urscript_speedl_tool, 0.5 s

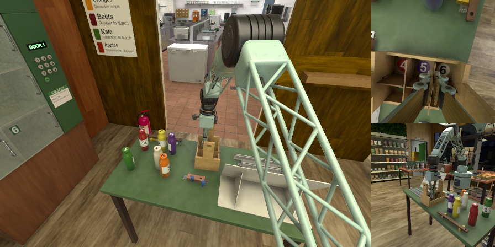R 124 725 808, 0 100 0, 16 0 99, 2. Base. Camera 814, 0 57 82, 100 0 0

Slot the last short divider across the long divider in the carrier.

speedl(in_tool([0.000, 0.000, -0.004, 0.00, 0.00, 0.00]), a=5)
rq_move(231)
set_base([0.000, 0.000, 0.000])
